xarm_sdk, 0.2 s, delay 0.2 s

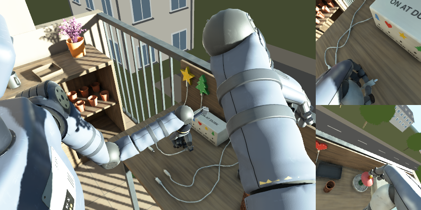R 538 0 1300, 0 0 -100, 100 0 0, 96, tips 15 -12 123, 21 106 124, 4 106 125, -13 107 122, -28 104 102. L 496 377 818, 17 -41 -90, 24 -86 44, 0, tips 18 -37 105, 19 -57 107, 7 -45 62, -10 -42 56, -22 -42 51. Base. Camera 275 -327 1638, 12 79 -61, 98 -21 -7
right.set_servo_cartesian([537.8, 0.1, 1299.7, 180.0, 0.0, 90.0])
right.set_gripper_position(850)
right.move_thumb(15.0, -12.0, 123.1)
right.move_index(21.1, 105.6, 124.2)
right.move_middle(4.0, 106.3, 125.3)
right.move_ring(-12.5, 106.7, 121.6)
right.move_little(-28.1, 104.4, 102.2)
left.set_servo_cartesian([495.9, 376.7, 817.8, 153.8, -2.5, 17.0])
left.set_gripper_position(0)
left.move_thumb(17.6, -36.9, 104.7)
left.move_index(18.6, -56.6, 107.0)
left.move_middle(6.5, -45.3, 62.4)
left.move_ring(-9.8, -42.2, 56.2)
left.move_little(-22.0, -41.5, 51.2)
base.move(0.0, 0.0, 0.0)

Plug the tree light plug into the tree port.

right.set_servo_cartesian([537.9, -0.3, 1300.0, 180.0, 0.0, 90.0])
left.set_servo_cartesian([527.7, 372.3, 812.9, 153.8, -3.2, 27.6])
left.set_gripper_position(2)
left.move_thumb(20.0, -53.5, 94.4)
left.move_index(23.0, -39.6, 95.1)
left.move_middle(6.6, -45.3, 62.3)
left.move_ring(-9.9, -41.6, 56.8)
left.move_little(-21.6, -41.1, 51.5)
base.move(0.1, 0.0, 0.0)
